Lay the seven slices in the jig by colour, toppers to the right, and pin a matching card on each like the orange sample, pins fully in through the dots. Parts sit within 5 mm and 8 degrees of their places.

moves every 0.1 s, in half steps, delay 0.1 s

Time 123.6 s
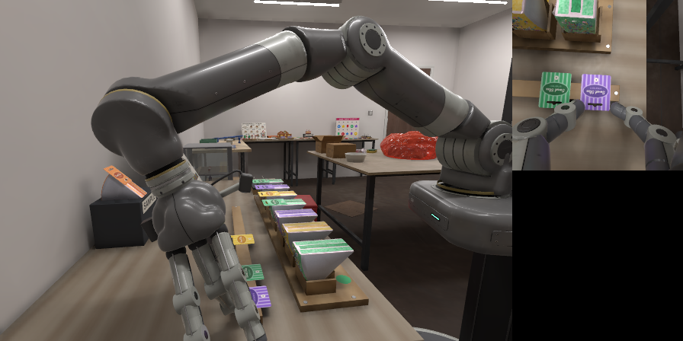C511 R490561338540591505513500401037t500469676i530624657m500529678r470625657e546468378

hold
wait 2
Rt500505500m500495500
hold
Rt500505500m500495500
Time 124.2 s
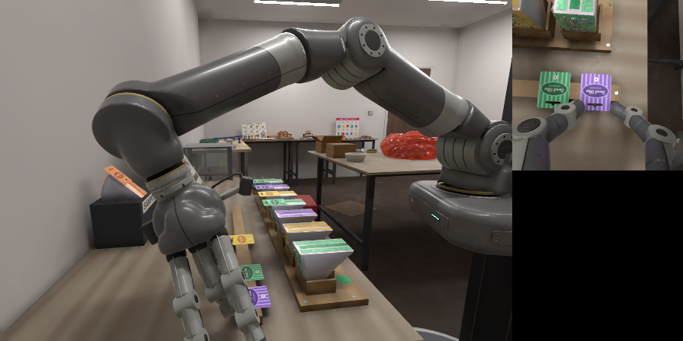C511 R490561338540591505513500401036t500469676i530624657m500528678r470625657e546469378

Rt500505500m500495500
Rt500505500m500495500
Rt500505500m500495500
Rt500502499i500499501m500496499r500498502
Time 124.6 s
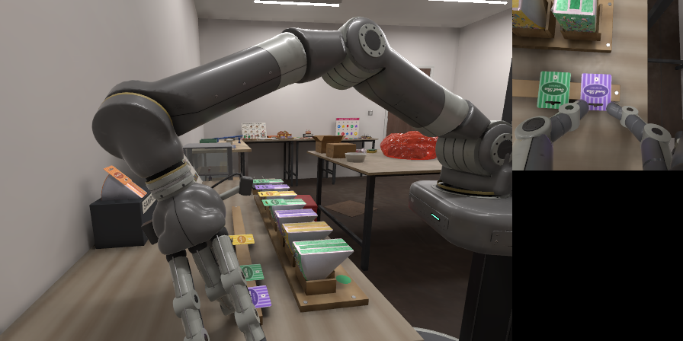C511 R490561338540591505513500401025t500475676i530624657m500523679r470625657e546468378

Ri500496504r500495504
R500486502i500495504m500496498r500494505
R501462506i500494505r500494505
R506438517i500495504
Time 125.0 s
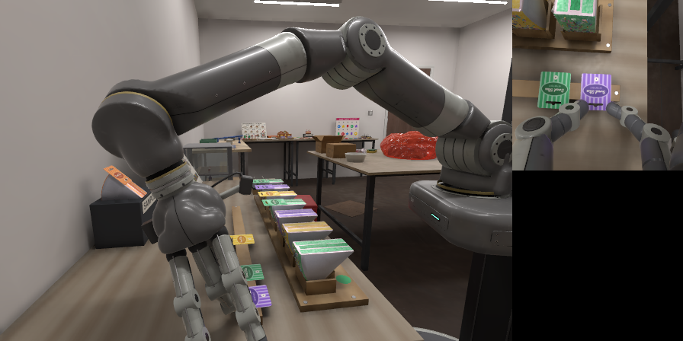C511 R490560338540591505513500401025t500475676i530621660m500523679r470621660e546468378

R513424536
R521426559i500498502r500498502
R525438578
R530454587
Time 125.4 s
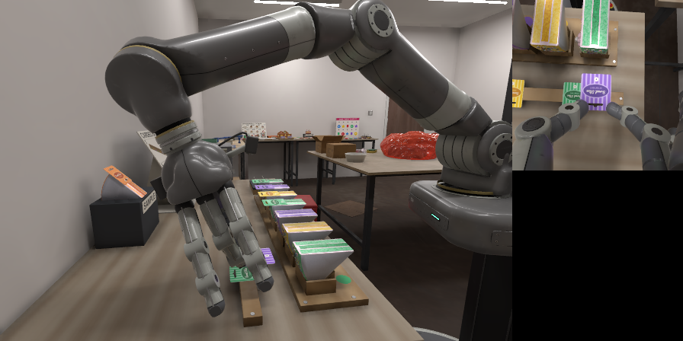C511 R493545345540592505513500401025t500474676i530617663m500523678r470617663e552457383

R533468593
R534478599i500501499r500501499
R535484601
R534492599
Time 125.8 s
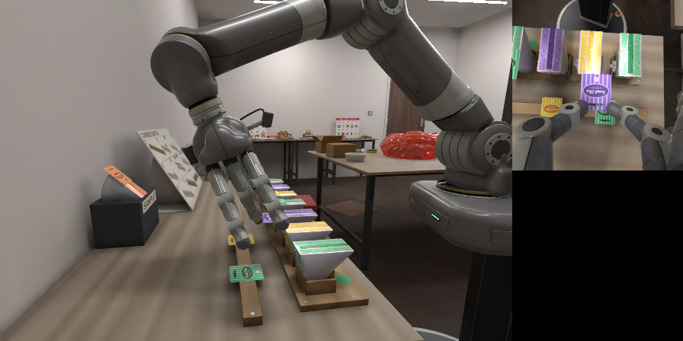C511 R499538363539592505513499401025t500474676i530616664m500523678r470616664e561445394

R531504593i500499501r500499501
R524516574
R515526546
R507524521i500501499r500501499
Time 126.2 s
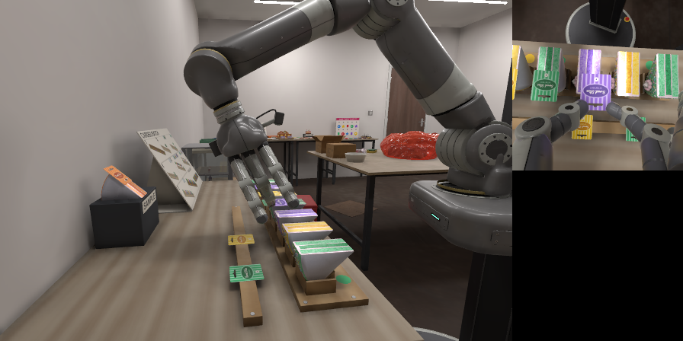C511 R506538385540592504513499401025t500474676i530617664m500523678r470616664e569438402

R504516507
hold
R500502500i500499500r500499500
hold
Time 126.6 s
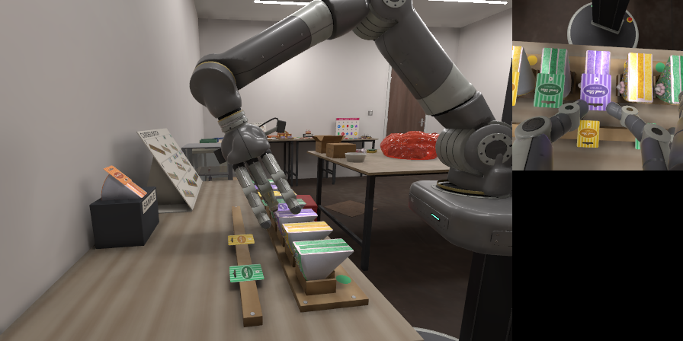C511 R508542388540591505513500401025t500474676i530617663m500523678r470617664e568438403

hold
hold
R500506500500502500500
R500514502
R499516502500502500500
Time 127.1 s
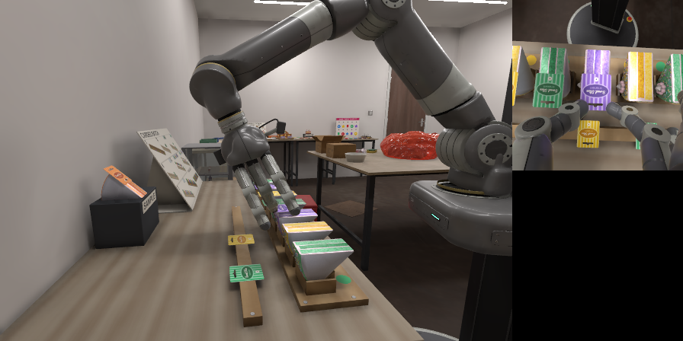C511 R508543388540591505512500401025t500474676i530616664m500523678r470615664e568439403

R500514500
R500508500
hold
hold
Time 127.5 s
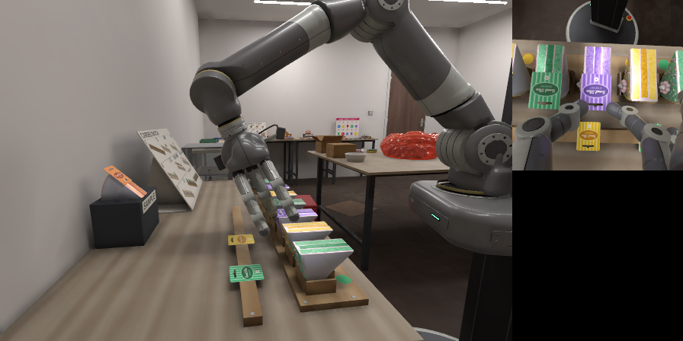C511 R507545388540591504511500401025t500474676i530616664m500523678r470615664e567440403

Ri500500501m500497499
Rt500501499i500502499m500499499r500502499
Rt500497500i500505496m500503500r500506495
Rt500495500i500507494m500505500r500508494
Rt500495500i500507494m500506500r500507494
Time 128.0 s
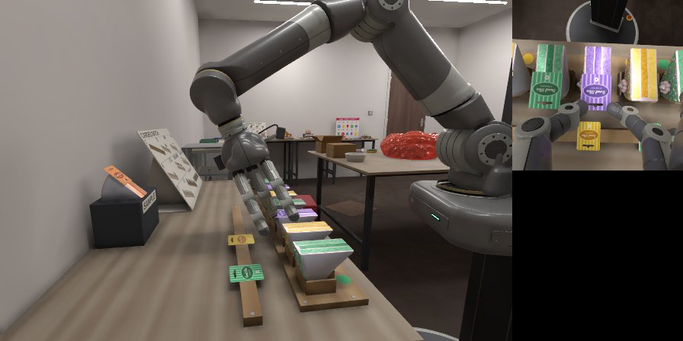C511 R507545388540591504511500401028t500473676i530619662m500524678r470619661e567440403

Rm500504500r500504497
Rt500498500
hold
R498500500
R484496500
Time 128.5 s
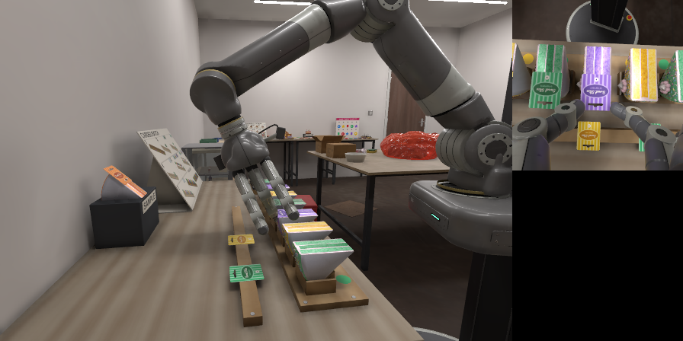C511 R507545388540591504511500401036t500469676i530624657m500529678r470625657e567440403

R463496501
R438510499
R423528498500498500500
R421540499
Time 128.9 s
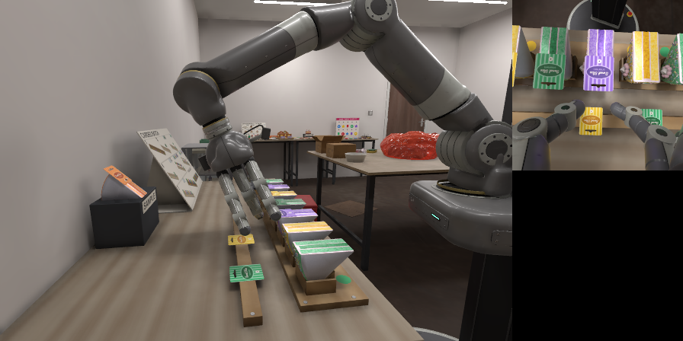C511 R497546388540591504512500401037t500469676i530624657m500529678r470625657e561445403

R432544500500498500500
R455540501
R475532500
R492518500
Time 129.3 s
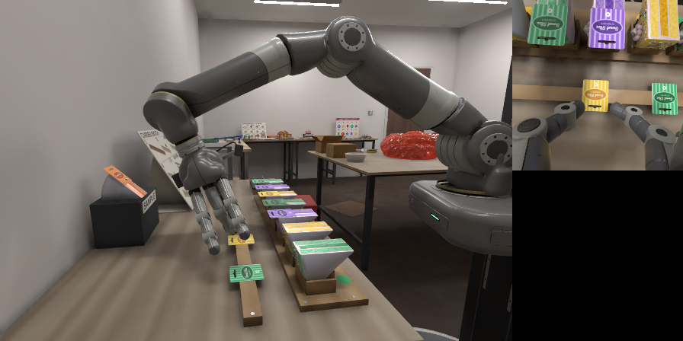C511 R484555388541591505513500401037t500469676i530624657m500529678r470625657e549459401

R498508500
hold
hold
R500500500
hold
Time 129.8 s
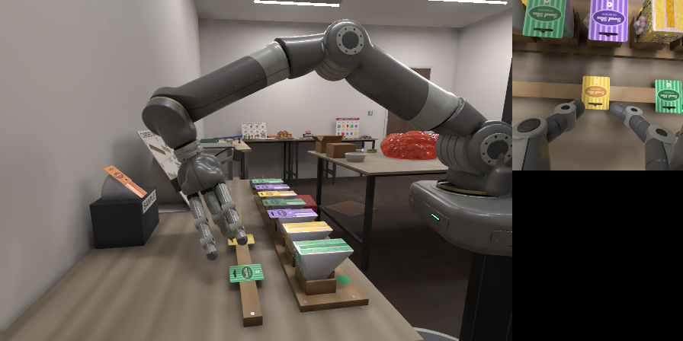C511 R484557388540591505513500401037t500469676i530624657m500529678r470625657e547461401

R500502500
R500506500
R500512500
R500516500
R500516500
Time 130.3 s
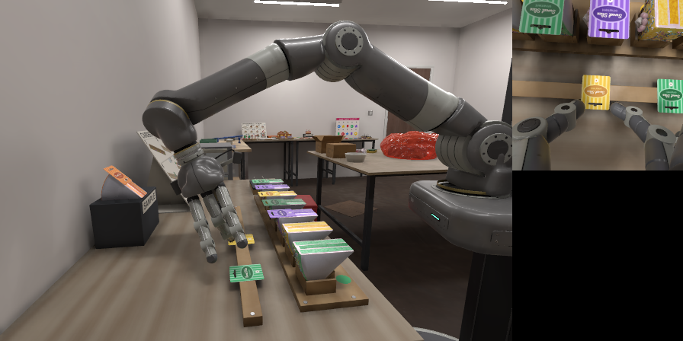C511 R484558388540591505513500401037t500469676i530624657m500529678r470625657e547462401

R500512500
R500508500
R500504500
hold
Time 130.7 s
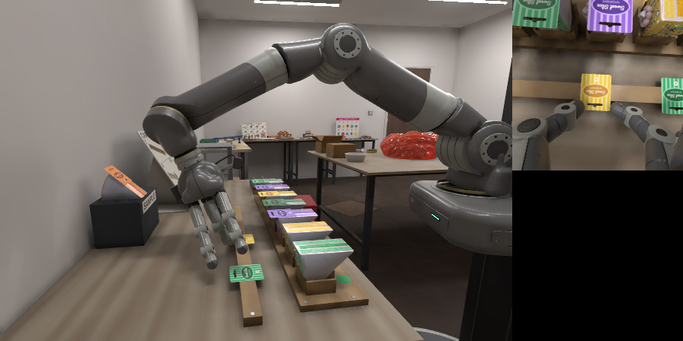C511 R484561388541591505513500401037t500469676i530624657m500529678r470625657e546463401

hold
Rt500504500m500496500
Rt500505500m500495500
Rt500505500m500495500
Rt500505500m500495500
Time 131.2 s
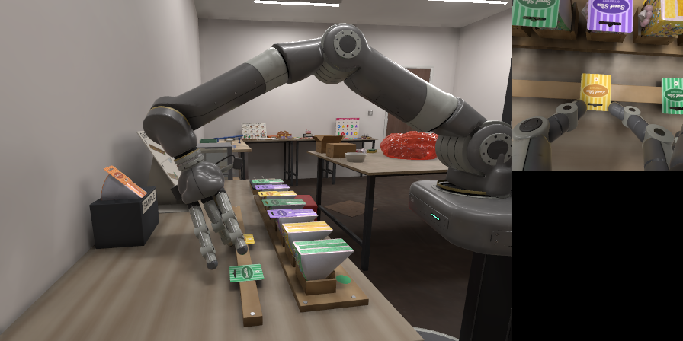C511 R484561388540591505513500401030t500472676i530624657m500526678r470625657e546463401

Rt500505500m500495500
Rt500505500m500495500
Rt500502499i500499501m500496498r500499501
Ri500496504m500496498r500497503
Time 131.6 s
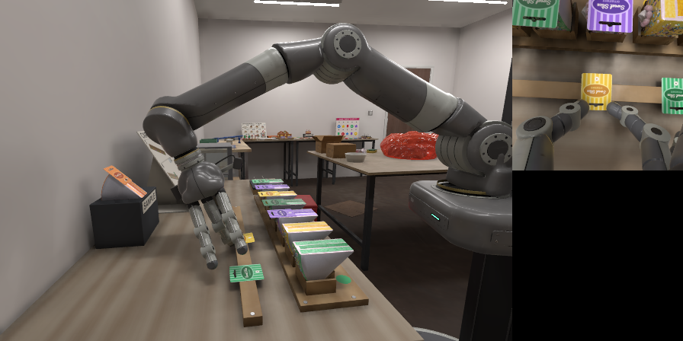C511 R484561388540591505513500401025t500475676i530624657m500524679r470625657e546463401

R500496500i500494505r500496503
R500476500i500496504r500496503
R502452500r500497502
R509430494i500497502r500496503
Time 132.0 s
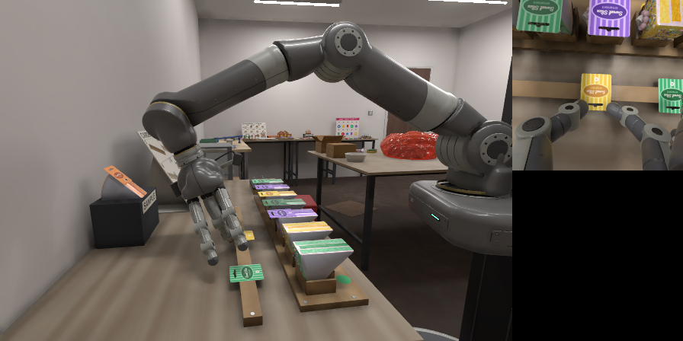C511 R483559388541591505513500401025t500475676i530619662m500523678r470620661e547462401

R519420485i500499501r500496503
R537422473i500498501
R552434460
R566458451
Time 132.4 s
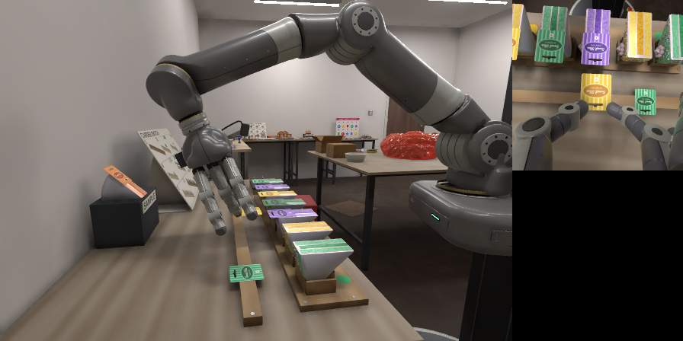C511 R488543385540592505513500401025t500474676i530618663m500523678r470616663e554453400

R574482443i500499501
R571500446
R562510452
R543516467
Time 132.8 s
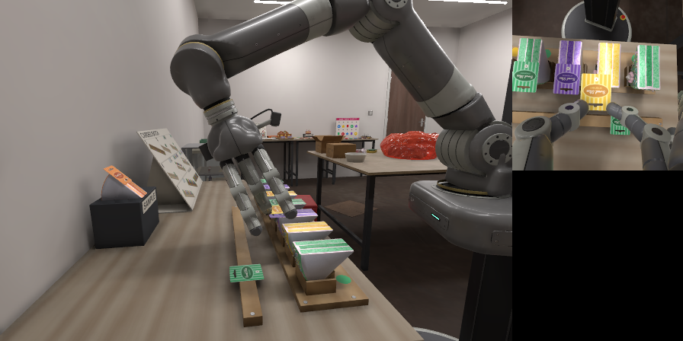C511 R505538372540592505513500401025t500474676i530616664m500523678r470616664e565441397

R526518481
R510514491
R503508497
R502504500
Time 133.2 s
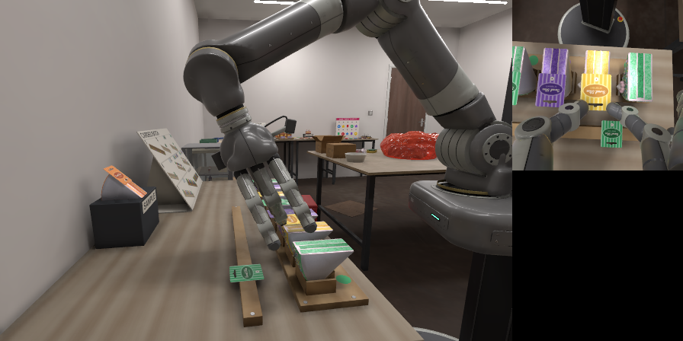C511 R510541368540591505513500401025t500474676i530616665m500523678r470616664e567439396

hold
hold
R498500500
hold
R500508500500502500500
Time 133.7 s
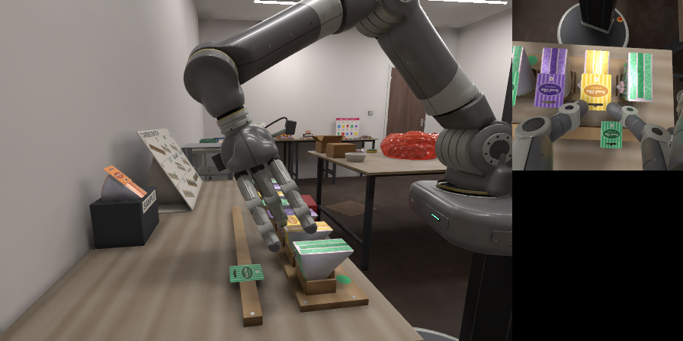C511 R510542368540591505513500401025t500474676i530616665m500523678r470616664e567439396

R500514502
R499516502500502500500
R498512500
R500508500
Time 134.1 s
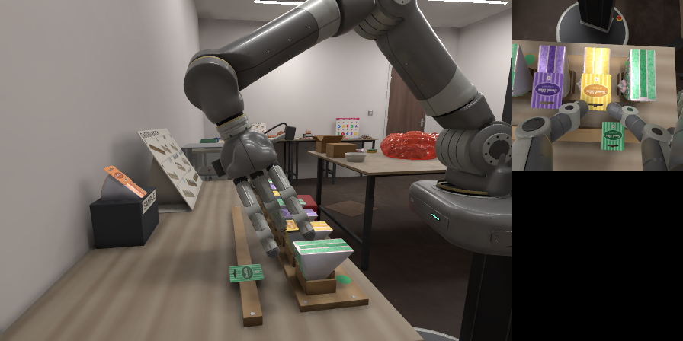C511 R510544368541591504511500401025t500474676i530616665m500523678r470616664e566440396

hold
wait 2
Rt500502499i500501499m500498499
Rt500499500i500504497m500501500r500504497
Rt500495500i500508493m500504500r500507494
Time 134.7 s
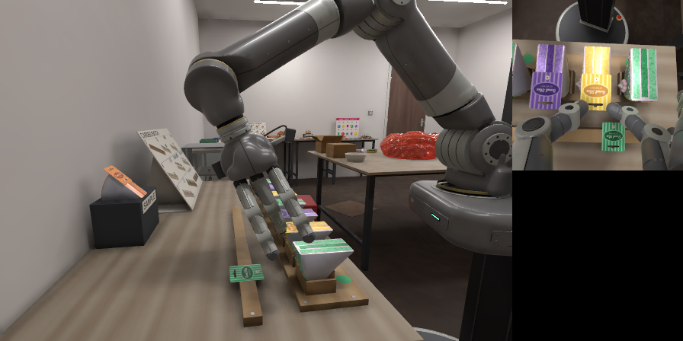C511 R510545368541591504511500401025t500475676i530616665m500523678r470616664e566440396

Rt500494500i500508493m500505500r500508494
hold
hold
hold
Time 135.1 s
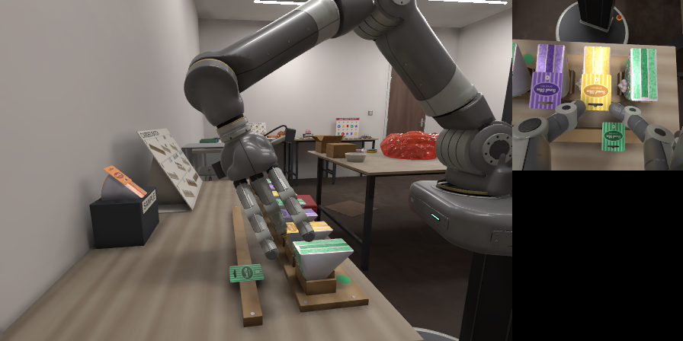C511 R510545368541591504511500401035t500470676i530624658m500528678r470625657e566440396

Rm500501500
R492496494
R478492485
R456502474
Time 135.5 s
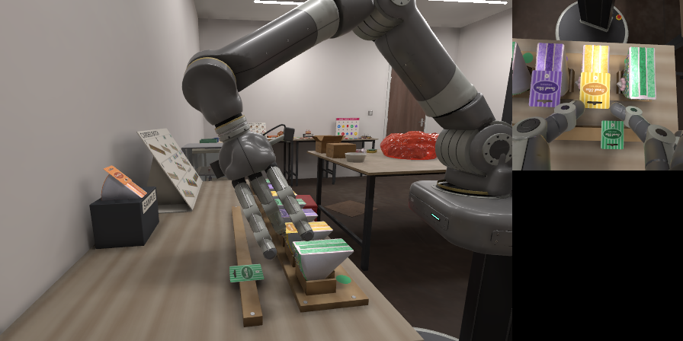C511 R508544367540591504511500401037t500469676i530624657m500529678r470624657e566441396

R435520462500498500500
R427534454
R430542457
R447542468
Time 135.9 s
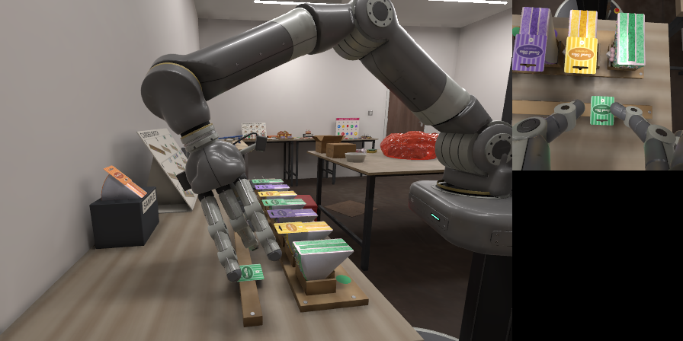C511 R494549358541591505512500401037t500469676i530624657m500529678r470624657e555452391

R466538479500498502500
R483526490
R495514497
R498506500
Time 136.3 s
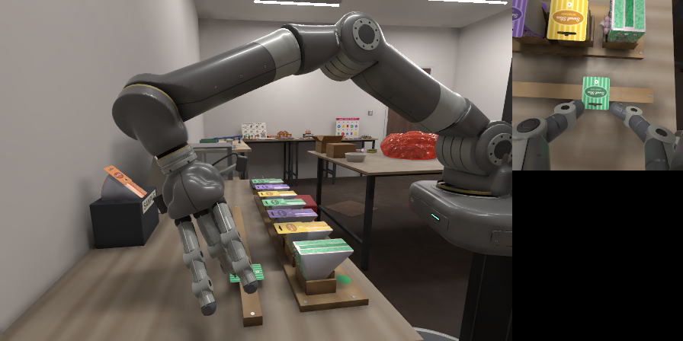C511 R488556354541591505513500401037t500469676i530624657m500529678r470624657e547463386

hold
hold
hold
R502506500
R502512500
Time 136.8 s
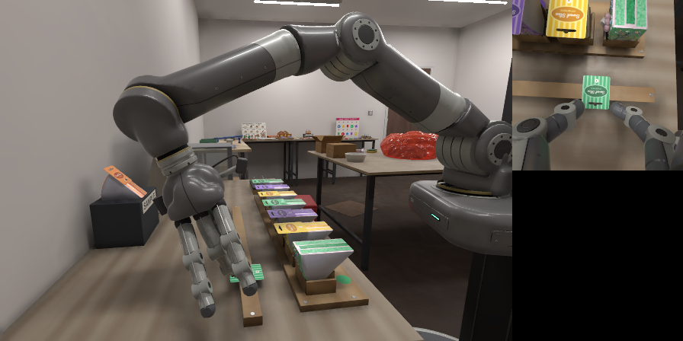C511 R488557355540591505513500401037t500469676i530624657m500529678r470624657e547463386

R500516500
R500514500
R500512500
R500510500
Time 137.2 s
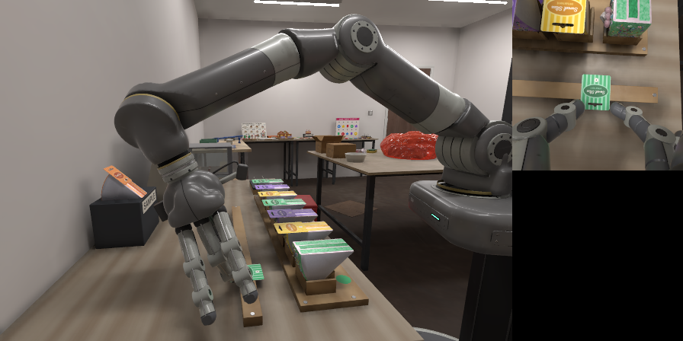C511 R488560354540591505513500401037t500469676i530624657m500529678r470624657e546464386

R500506502
hold
hold
hold
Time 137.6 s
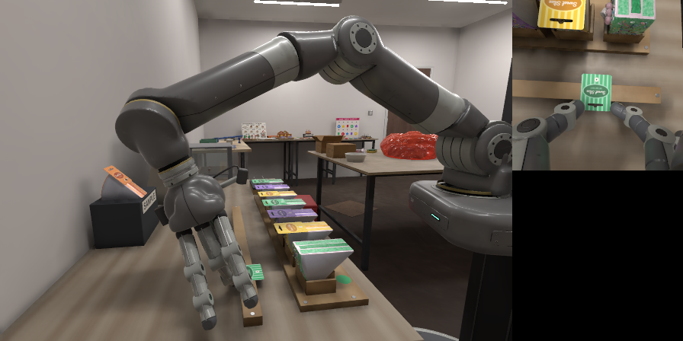C511 R488561355540591505513500401037t500469676i530624657m500529678r470624657e546465386

Rt500504500m500495500
Rt500505500
Rt500505500m500495500
Rt500505500m500495500
Rt500505500m500495500
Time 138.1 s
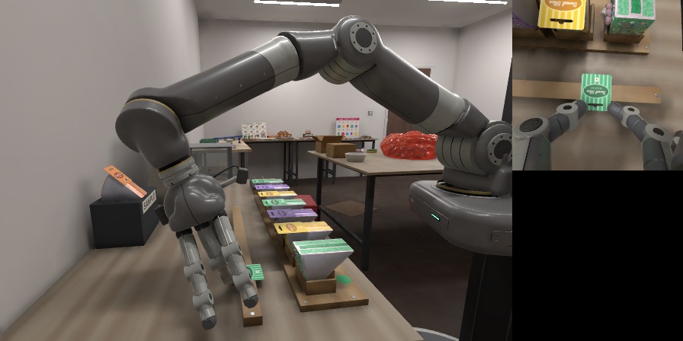C511 R488561355540591505513500401030t500472676i530624657m500525678r470624657e546465386

Rt500505500m500495500
Rt500502499i500499501m500496498
Ri500496504m500496498r500498502
R500496500i500495505r500497503
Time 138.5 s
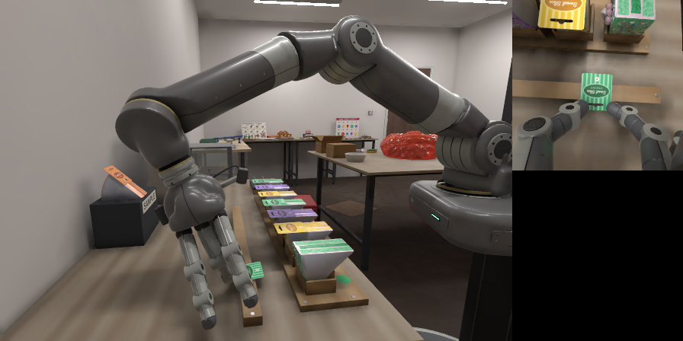C511 R488561355540591505513500401025t500475676i530624657m500523679r470624657e546465386

R502474500i500494505r500496503
R504450499i500498502
R512426497r500498502
R521414495i500499501r500496503
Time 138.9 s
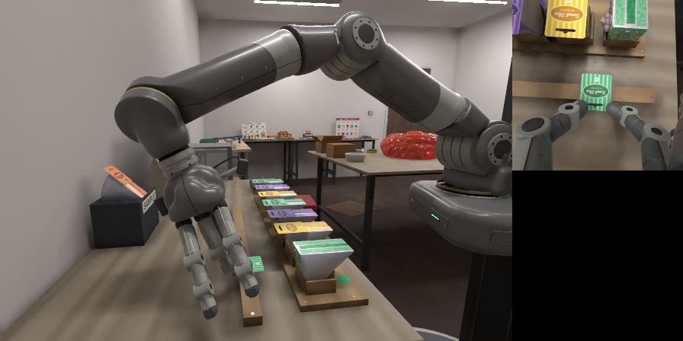C511 R488556354540591505513500401025t500474676i530619662m500523678r470620661e548462386

R546424487i500499500
R568444481r500498501
R579474479i500501499r500499501
R579498479
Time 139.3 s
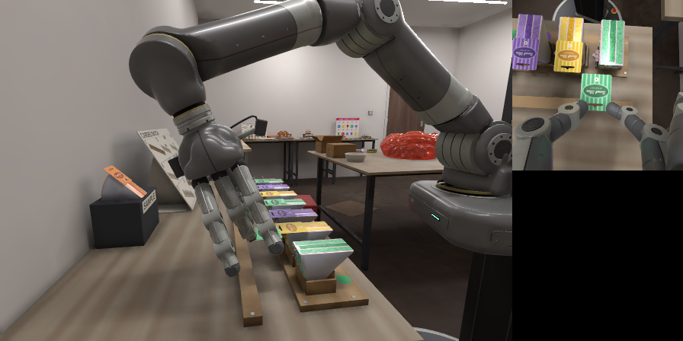C511 R498540352540592505513500401025t500474676i530616665m500523678r470616664e557450387

R564510482
R543512490
R521510495
R506506499
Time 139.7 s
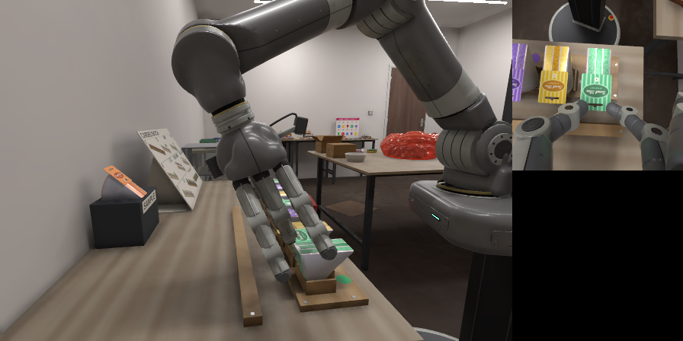C511 R512541348540592505513500401025t500474676i530616664m500523678r470616665e565442388

hold
R500500500
hold
hold
R500508500
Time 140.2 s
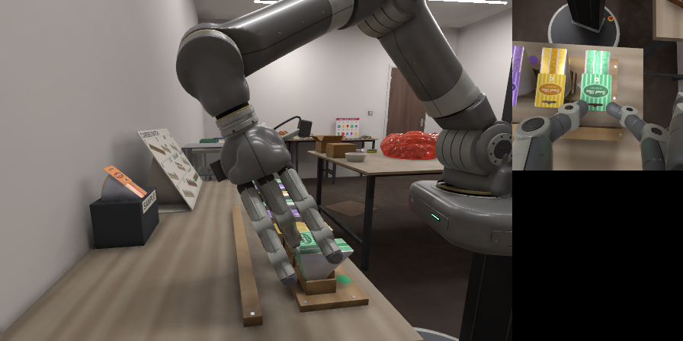C511 R513542348540591505513500401025t500474676i530616664m500523678r470615665e565442388

R500514500
R500516500
R500512500
R502508500
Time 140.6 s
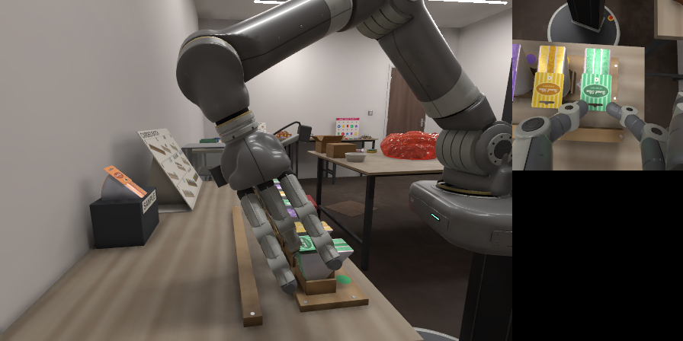C511 R513544348540591505513500401025t500474676i530616664m500523678r470615665e565442388

hold
R500500500
hold
hold
hold
